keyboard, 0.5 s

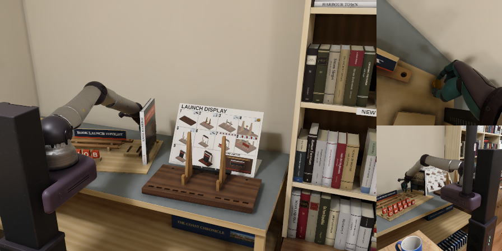R -235 777 1835, 6 100 -2, 33 -1 94, 16, tips 15 25 124, 15 68 125, 6 44 74, -10 40 66, -22 39 60. Base. Camera 802, 0 36 93, 100 1 0

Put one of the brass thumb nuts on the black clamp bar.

> x16 thumb 2 17 -5 index 3 -17 -5 middle 0 0 -3 ring 0 0 -3 little 1 0 -3
